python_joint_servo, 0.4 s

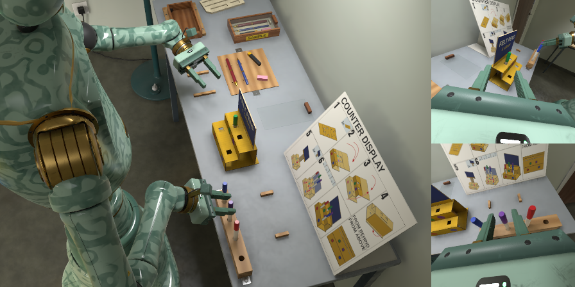R joints -1 43 -57 118 121 77 63, 348 -215 143, 82 -9 -56, -10 -99 1, 36. L joints 11 25 -9 69 130 -81 104, 450 204 168, 34 -91 -25, -94 -35 -1, 50. Torso joints 504. Base. Camera 113 -744 1268, 20 53 -82, 94 -35 0
right.servo_j([-0.023, 0.747, -0.989, 2.060, 2.113, 1.345, 1.108])
right.gripper.move(0.036)
left.servo_j([0.192, 0.444, -0.149, 1.209, 2.261, -1.422, 1.823])
left.gripper.move(0.050)
torso.move(0.504)
base.move(0.000, 0.000, 0.000)

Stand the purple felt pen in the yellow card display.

right.servo_j([-0.006, 0.726, -0.991, 1.999, 2.129, 1.299, 1.140])
left.servo_j([0.193, 0.444, -0.150, 1.207, 2.263, -1.423, 1.822])
